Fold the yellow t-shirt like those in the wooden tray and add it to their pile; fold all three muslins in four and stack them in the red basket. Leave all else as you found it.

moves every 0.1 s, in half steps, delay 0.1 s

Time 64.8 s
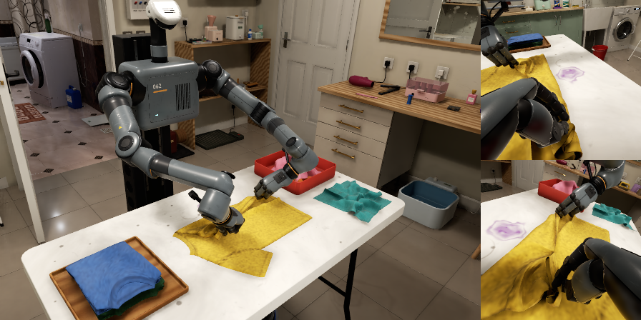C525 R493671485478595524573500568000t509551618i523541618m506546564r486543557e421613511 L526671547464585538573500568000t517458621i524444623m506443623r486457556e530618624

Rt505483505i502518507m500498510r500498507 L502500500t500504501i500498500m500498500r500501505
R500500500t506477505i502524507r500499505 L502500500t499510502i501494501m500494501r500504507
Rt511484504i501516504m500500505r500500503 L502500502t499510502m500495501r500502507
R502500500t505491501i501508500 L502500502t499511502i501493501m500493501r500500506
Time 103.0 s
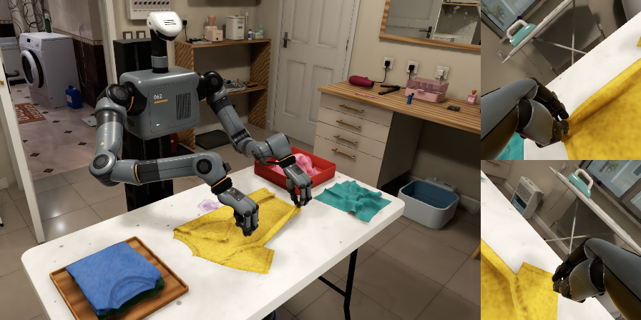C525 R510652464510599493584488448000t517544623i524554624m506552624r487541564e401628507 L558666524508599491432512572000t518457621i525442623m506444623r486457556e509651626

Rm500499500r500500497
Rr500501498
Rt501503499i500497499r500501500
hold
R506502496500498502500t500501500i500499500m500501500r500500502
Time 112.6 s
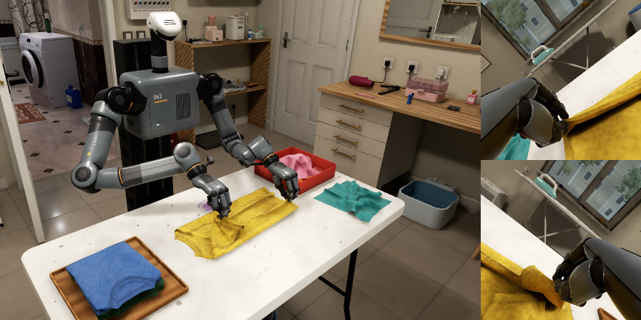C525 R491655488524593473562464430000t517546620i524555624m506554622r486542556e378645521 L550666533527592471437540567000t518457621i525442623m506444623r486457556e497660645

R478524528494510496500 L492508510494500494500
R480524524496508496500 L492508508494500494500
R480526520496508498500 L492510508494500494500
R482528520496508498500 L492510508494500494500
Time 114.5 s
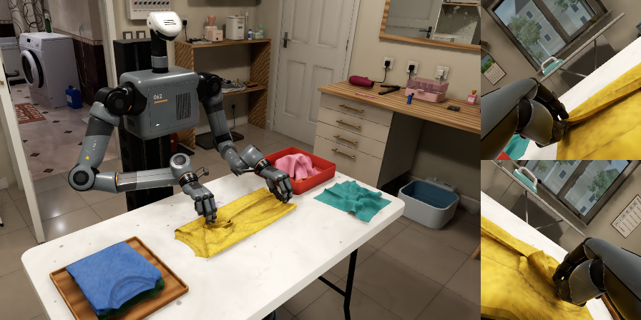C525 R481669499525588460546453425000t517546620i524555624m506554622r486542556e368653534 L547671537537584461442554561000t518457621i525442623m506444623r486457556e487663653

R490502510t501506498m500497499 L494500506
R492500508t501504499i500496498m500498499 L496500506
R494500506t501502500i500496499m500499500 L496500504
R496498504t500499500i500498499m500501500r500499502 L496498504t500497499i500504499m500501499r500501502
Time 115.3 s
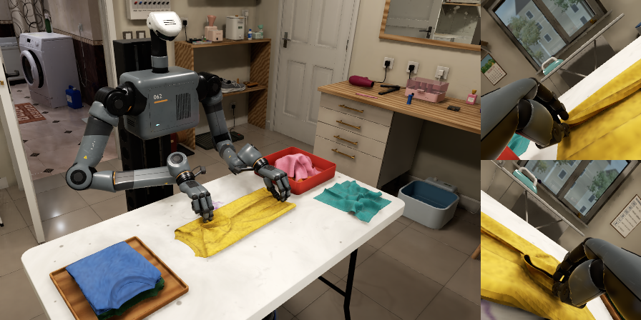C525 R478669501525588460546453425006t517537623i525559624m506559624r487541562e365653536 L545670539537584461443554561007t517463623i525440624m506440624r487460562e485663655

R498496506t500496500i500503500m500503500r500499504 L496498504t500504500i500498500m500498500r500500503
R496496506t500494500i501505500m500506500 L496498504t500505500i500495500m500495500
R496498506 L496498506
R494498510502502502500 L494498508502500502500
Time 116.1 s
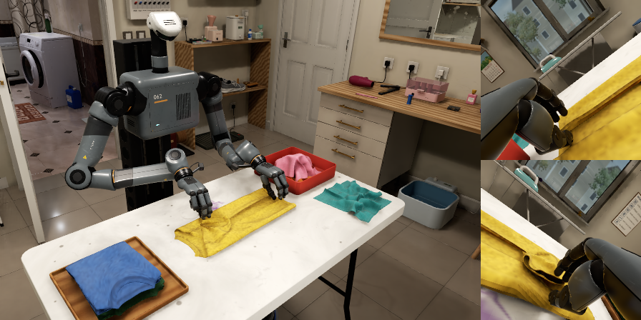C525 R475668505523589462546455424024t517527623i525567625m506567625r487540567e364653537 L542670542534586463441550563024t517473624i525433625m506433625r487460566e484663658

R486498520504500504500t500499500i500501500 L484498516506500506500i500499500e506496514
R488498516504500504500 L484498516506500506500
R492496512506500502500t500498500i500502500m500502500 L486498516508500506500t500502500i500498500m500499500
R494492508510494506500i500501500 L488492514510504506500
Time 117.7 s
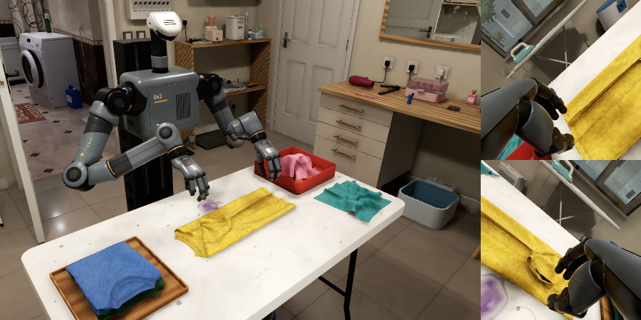C525 R470652510510599490568486428035t517521623i526572625m506572625r487540567e367648528 L533654553514598485444521580034t516479624i526428625m506428625r487460566e499658655

R502498480500486500500 L492494494502510502500
R505494460500474500500t500499500 L484488488504520502500
R507492452500468500500 L478486484504524504500
R507492454500468500500i500501500m500501500 L474488482504524504500t501501500i500499500m500499500
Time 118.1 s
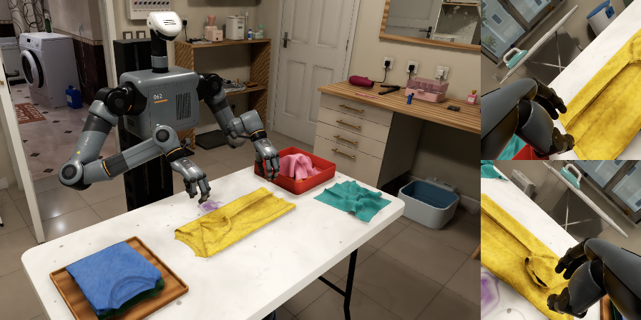C525 R471651505510599491577486437036t517521623i526573625m506573625r487540567e365646526 L531653551512598485452519586036t516479624i526427625m506427625r487460566e501658654

R507494454500468500500t500499500 L472488480504526504500
R509494456500468498500t500499500i500501500m500501500 L472488478504526504500t500502500i500499500m500499500
R509496458500468498500 L470490478504524504500t500501500
R507498458500468498500t500499500i500501500m500501500 L466494475506524504500t500501500i500499500m500499500
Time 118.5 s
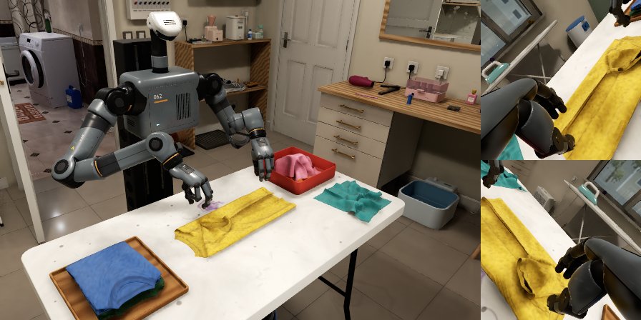C525 R473650495512599494590486458038t517520623i526574625m506574625r487540567e362641522 L525650546506599487468515594038t517481624i526426625m506426625r487460566e505656650

R509498460500468500500t500499500 L464494473506526504500t500501500
R509498462500468500500 L462496471504526504500
R511500462500470498500 L461500467504526502500
R511502462500472498500 L457500463504526500500
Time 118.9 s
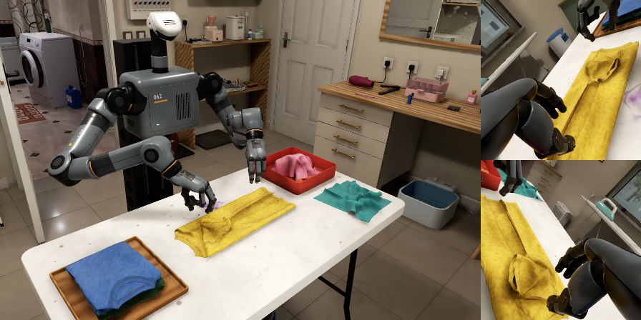C525 R474650487513599497597487480040t516519623i526575625m506575625r487540567e363635517 L516650540502599490487510599040t517481624i526425625m506425625r487460566e508654644

R511504462500472500500 L451500461504526500500
R511506460500472500500 L445502457504526500500
R513508462500472500500 L441502453504528500500
R513508462500472500500 L437502449504528500500
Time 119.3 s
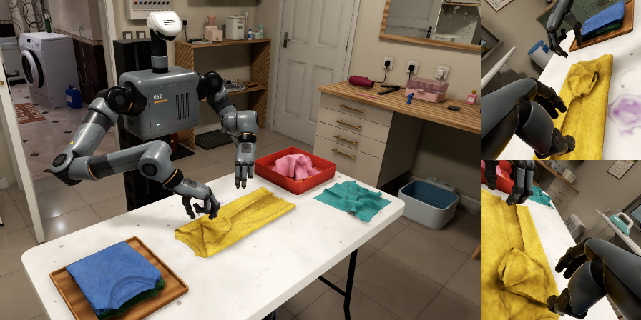C525 R477651479514599500599486501040t516519623i526575625m506575625r487540567e368631512 L505650531500600493506507600040t517481624i526425625m506425625r487460566e511652635

R511510464500472500500 L437504449504526500500
R510512468500470500500 L437504449504526500500
R510512472500470500500 L437504449504528500500
R510512474498472500500 L439504451502528500500
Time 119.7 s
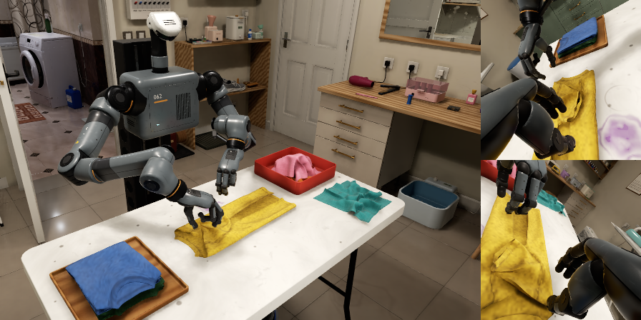C525 R479653472513599504596486523040t516519623i526575625m506575625r487540567e376629508 L492651520500600497527503596040t517481624i526425625m506425625r487460566e511648623

R508512480498472498500 L443504453502526500500
R506512486500474500500 L447506455504526500500e499470448
R506512490500478500500 L451508459504524498500e509462454
R506512492500482500500 L455510461502520498500e515458458
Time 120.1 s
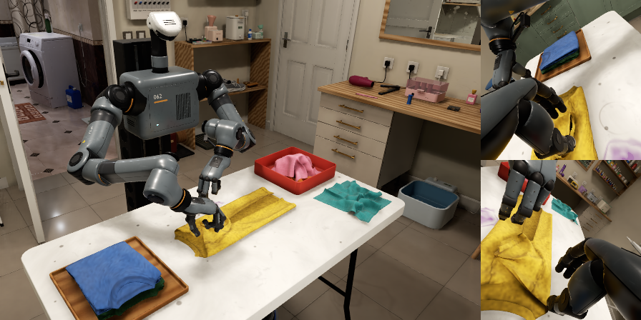C525 R481656468513599506590486542040t516519623i526575625m506575625r487540567e385626505 L479652510500600501546499589040t517481624i526425625m506425625r487460566e510643611

R504514494500482500500 L457514463502518498500e511460460
R504516496500484500500 L459520463502518498500e507460460
R504516494500484500500 L459524465502518498500e507454460
R502518494500484500500 L461526465502518498500e505450460
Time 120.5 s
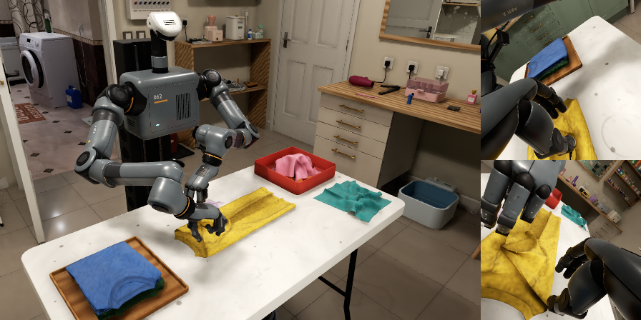C525 R482659467512599508583486553040t516519623i526575625m506575625r487540567e391625504 L470656502503600503558496581040t517481624i526425625m506425625r487460566e512634601

R504520496500484500500 L465528467502516498500e489462460
R502520498498484500500 L466530469504518498500
R502520498498484500500 L464532469504518498500
R500518498500484500500 L468530472502516498500
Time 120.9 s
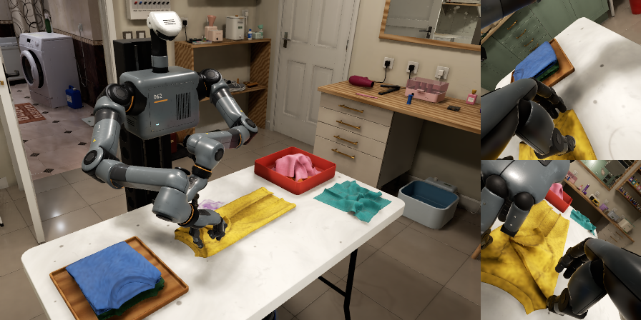C525 R483664466511599509576486563040t516519623i526575625m506575625r487540567e397624504 L462662495505600506568492573040t517481624i526425625m506425625r487460566e509625592

R500512500 L480520484500510500500
hold
hold
L500498500
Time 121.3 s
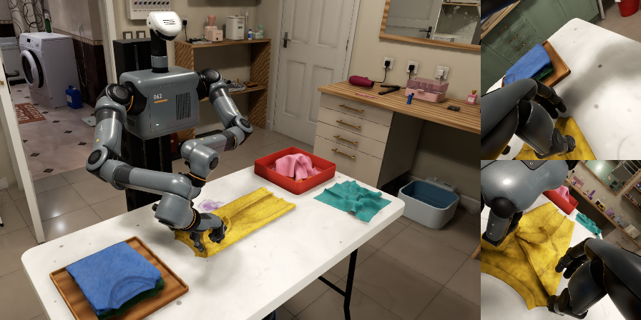C525 R483666466511599510572485567040t516519623i526575625m506575625r487540567e400623504 L458666492506600506573491568040t517481624i526425625m506425625r487460566e504624588

hold
hold
R500510500 L500510500
R498520502 L500520500
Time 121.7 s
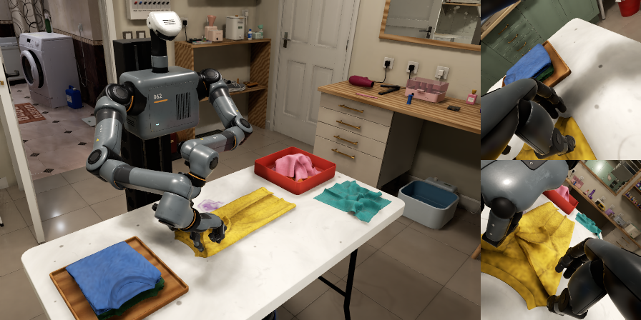C525 R483666466511599510572486567040t516519623i526575625m506575625r487540567e400623504 L458666492506600506572492568040t517481624i526425625m506425625r487460566e504624588

R498524504 L500524500
R498522502 L498522498
R500520502500498500500 L498520500
R500518502 L500518500
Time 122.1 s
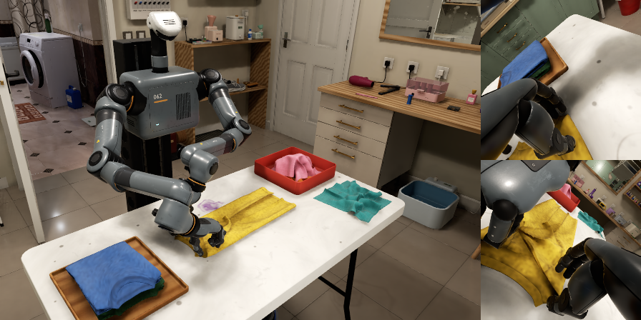C525 R482671466510599510572486567040t516519623i526575625m506575625r487540567e400624505 L458671492506600506572491568040t517481624i526425625m506425625r487460566e503625588

R500512502 L500514500
R500508500 L500508500
R500508500 L500506500m500499500
hold
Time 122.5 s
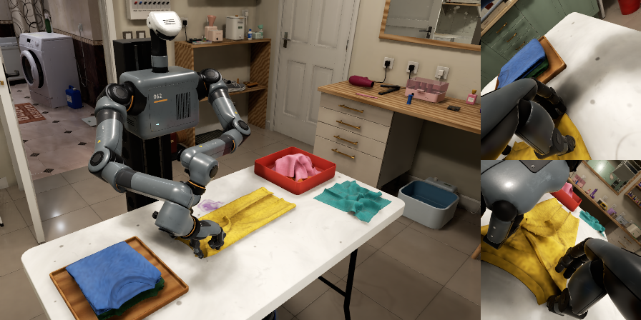C525 R482673466510599510572486568040t516519623i526575625m506575625r487540567e401625505 L458673492506600506572492568040t517482624i526425625m506426625r487460566e502626588

hold
Rt500502501i500498500m500498500 Lt500497500i500502500m500501500
Rt501507499i500496499m500496499r500500499 Lt500492499i500504499m500503499
R500508502t501515498i499492499m500493498r500500497 Lt501484497i499508498m500507498r500500497
Rt502521495i499490498m500490497 L502504500t502480495i499511498m500509498
Ri499492499r500500497 Lm500508499r500500497
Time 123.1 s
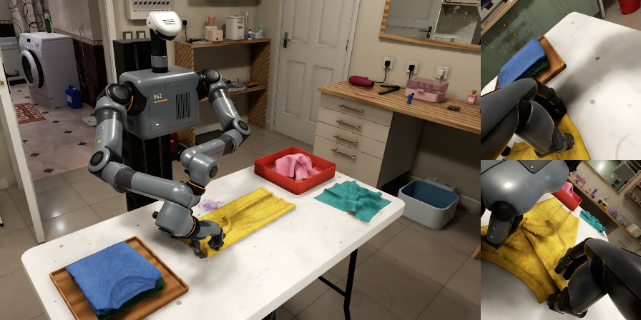C525 R482673466510599509572486568030t517525623i526571624m506571624r487540566e401625505 L458673492506600506573492568029t517475623i526429624m506429623r487460566e502626588

Rt501511497i499493499m500493499r500500497 L502502502t501489497i499507499m500506499r500500497
R500500502m500495500r500500497 Li500505499m500505499r500500497
R502502502i500495499m500496500r500500497 L502500502t500495499i500505499r500500497
R504502502t500504499i500495499m500496499r500500497 L502502502t501494499i500505499m500504500r500500497
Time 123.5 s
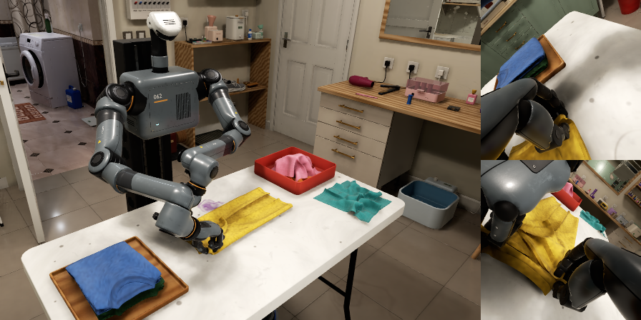C525 R482674467510599510572486568005t518541619i525562623m506562622r487540562e401625505 L458674492506600506572492568008t518461620i525437623m506437622r487460561e502626589

R504502502t500503500m500497500 L504502504t501492498i500506499m500504499
Rt500505499i500496499m500497499r500501497 Lt501492498i499507499m500505499r500499498
R502502504t501507498i500494499m500495499 L504502504t501492498m500505499
R504502504t501508498 Lt501491497i499508498m500505499r500499499
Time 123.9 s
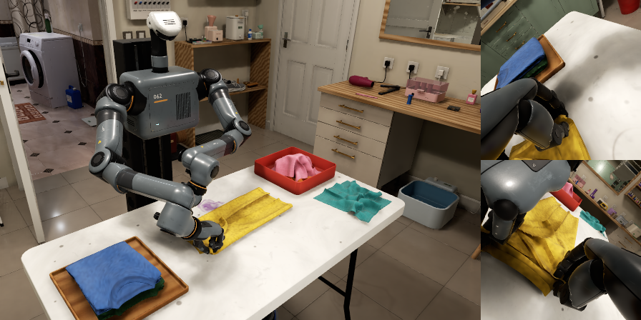C525 R483674467510599510572486568002t518541620i525560623m506559622r487541559e401625505 L459674493506600506572492568004t518460620i525439623m506440622r487460558e503627589

R504502502t501509498i499493499m500495499r500501499 L504502502t501490497i499509498m500505499r500499499
R504502502t501510497m500495499 L504504502m500506498r500499499
Rt501510496i499492498m500494498r500501499 L504504504t501489496r500499499
R502504502t501511496m500493498 Lt501488496i499510497m500507498r500499499
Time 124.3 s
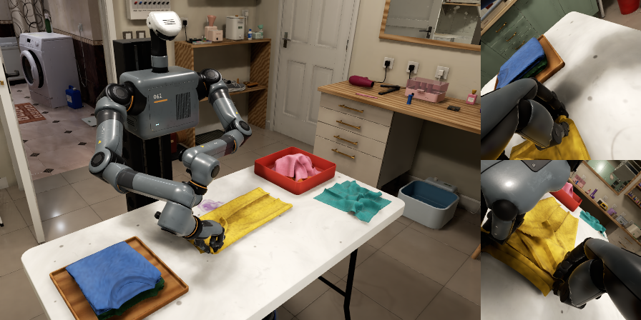C525 R484673468510599510572486568000t518542621i525559624m506558623r487542557e401625505 L459673493506600506573492568003t518460621i525440624m506441623r487458557e503627590

R502504502i499491497r500501500 L504504502
Rt501512495
Rt501513495i499491497m500493497 Lt501487495m500507497
Li499510496
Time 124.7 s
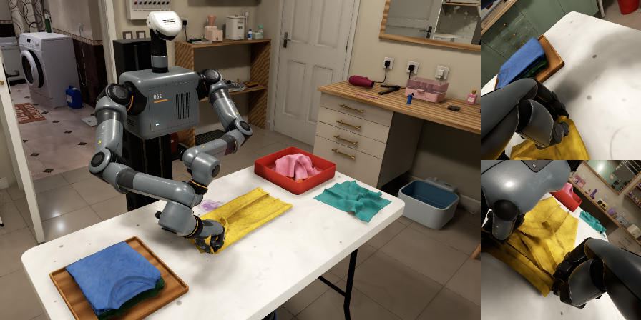C525 R484673468511599510572486568000t518541621i525558624m506556623r486543557e401625505 L460673493506600506572492568002t517460621i525440624m506442623r486457556e504627590

hold
hold
Li499510497
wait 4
Lt502486495
hold
Lm500508497
Li499511496
hold
hold
R502502500 L502502500
R504492502 L504492502
R506478504 L506478506498500502500
R508468508m500493497 L508468508
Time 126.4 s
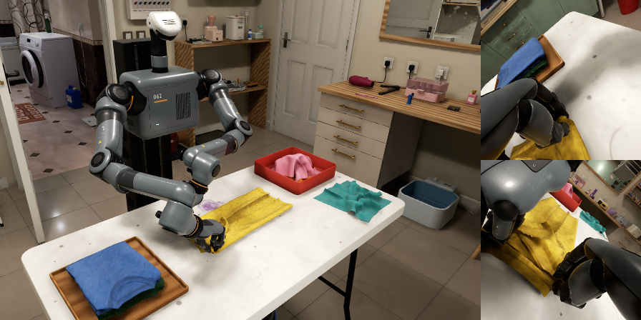C525 R484673468510599510572486568000t518542621i525558624m506556623r486543557e401625505 L460673494506600506572491568002t517460622i525441625m506443623r486457556e504627590

R512462512 L512462512498500502500
R514460514 L516458514498500502500t502485494
R518456516i499491497 L518458516498500502500
R522452520498500502500 L522454520498500504500
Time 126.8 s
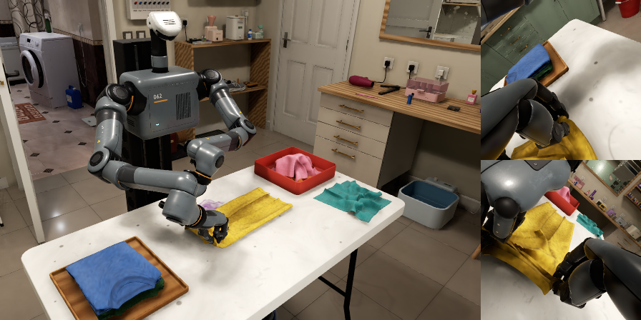C525 R486665470510599510572486568000t518542621i524558624m506556623r486543557e401624505 L463665496504600504573494569002t517460622i525441625m506443623r486457556e508626593

R528446526496500504500 L526448526496502506500
R533444533496500504500t501514495e508480492 L531442534494502506500
R537442537496500504500m500493497 L537442537496500506500
R539444539496500504500i499491497 L539446539496500506500
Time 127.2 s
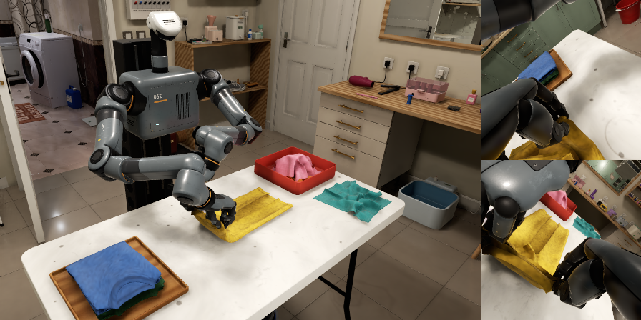C525 R492654476508599508572489568000t518542621i524558624m506556623r486543557e402621503 L468654501501600500573499568002t517460622i525441625m506443624r486457556e515626598

R539450539496500504500 L539452539496500506500
R537460539496500506500t501514494i499490496m500492496 L537460541496500506500
R537464539496500506500 L537464539496500506500
R537468537496500504500 L537468537496500506500i499511496
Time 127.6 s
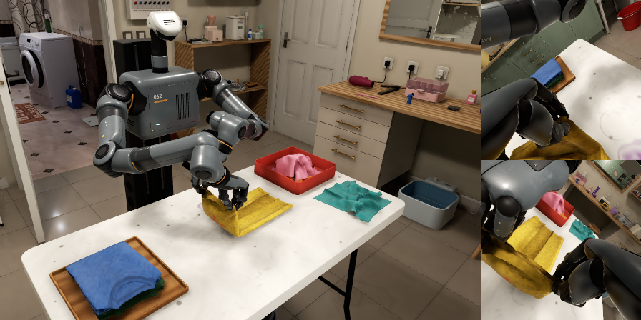C525 R500643484504600504573494568000t518542622i524558624m506556624r486543557e407618503 L476643510497600496573505568002t517460622i525441625m506443624r486457556e522627606

R537470539496500504500 L537470537494500508500
R537474539494500504500 L537474539494500508500
R537478539494500504500 L537478539494500506500
R537484539496500506500 L537484539494500506500
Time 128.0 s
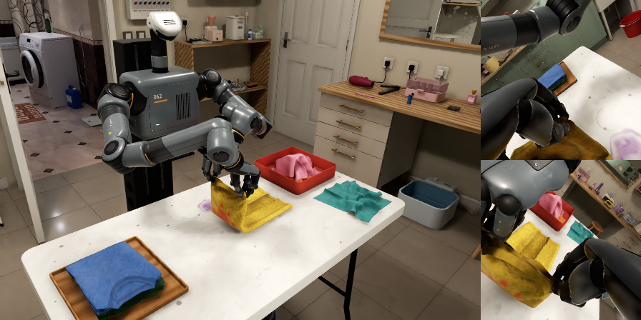C525 R508637492501600501573499568000t518542622i524557624m506556623r486543557e414614504 L484637518492599492572512568002t517460622i525441625m506443624r486457556e527628615

R537490537496500506500 L537490537496500508500
R537498539494500504500 L539500537496502508500
R537506539494502504500 L539506539494502506500
R537512539494502506500 L537512539494500506500
